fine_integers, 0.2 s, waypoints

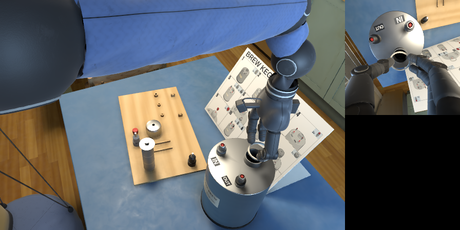R 953 -280 274, 0 0 -100, 21 98 0, 35, tips 0 -33 176, 15 21 178, -15 28 177. Base. Camera 651 -658 845, 13 67 -73, 98 -19 0
95258,-27968,27391,-3364,-31213,40,3503,0,-3258,17623,1517,2149,17816,-1517,2842,17714,0,0,0

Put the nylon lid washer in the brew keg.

94919,-27900,27126,-3371,-31211,35,2024,0,-2864,17560,1517,1696,17677,-1517,2807,17705,2,6,2
